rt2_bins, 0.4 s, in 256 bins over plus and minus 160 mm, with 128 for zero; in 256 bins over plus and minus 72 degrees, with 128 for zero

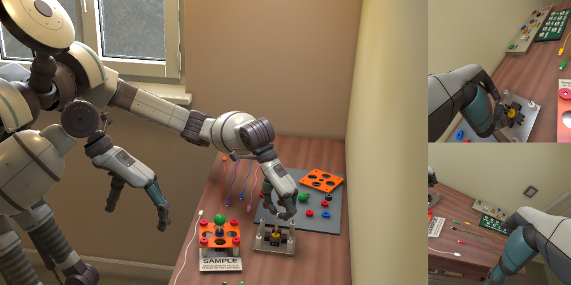R 618 -331 319, 0 0 -100, 100 0 0, 119, tips 21 -14 152, 30 130 154, 6 130 155. L 830 109 99, 0 0 -100, -93 38 0, 2, tips 25 -41 133, 27 -72 136, 8 -55 83. Base. Camera 1216 -1279 1059, -35 82 -45, 92 40 1

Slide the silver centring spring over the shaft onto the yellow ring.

0 128 128 128 128 128 128 0 128 128 128 128 128 128 128 128 128 128 128 124 128 128 128 255 128 128 128 128 128 128 128 128 128 128 128 128
